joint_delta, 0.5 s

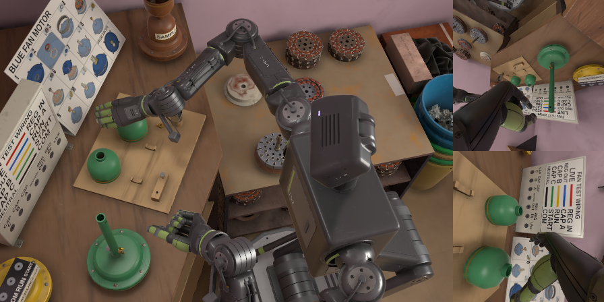R joints 72 82 -73 121 34 -72 18, 475 -462 139, 17 -69 -71, 97 25 -1, 96, tips 15 -19 119, 21 113 120, 4 113 122, -12 114 118, -28 110 99. L joints 78 29 -43 126 72 -83 -107, 445 3 345, 85 -52 -5, 32 43 85, 3, tips 15 -34 124, 16 -60 126, 6 -44 74, -10 -40 66, -21 -39 60. Torso joints 327. Base. Camera 431 459 1433, -15 -48 -86, -97 25 3

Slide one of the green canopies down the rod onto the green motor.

R443521469525429534568500t500500499i500500500m500500500r500500500l499501499 L500500500500500500500501t500500500i499500500m500500500l500500499 B500500500
